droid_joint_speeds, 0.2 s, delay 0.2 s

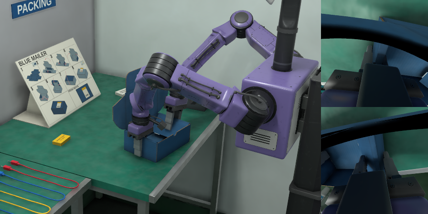R joints 119 24 47 106 -50 -52 84, 468 -54 54, 3 21 -98, -13 -97 -21, 42. L joints 119 22 37 99 -48 -57 61, 499 145 19, 1 0 -100, -14 -99 0, 13. Torso joints 706. Base. Camera -329 1572 929, 43 -81 -40, -88 -48 4

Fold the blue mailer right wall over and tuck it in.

[-0.05, -0.15, -0.09, -0.08, 0.00, -0.13, 0.10, 0.74, -0.01, 0.00, 0.00, -0.01, 0.00, 0.00, -0.01, 0.89, 0.000, 0.000, 0.000, 0.00]
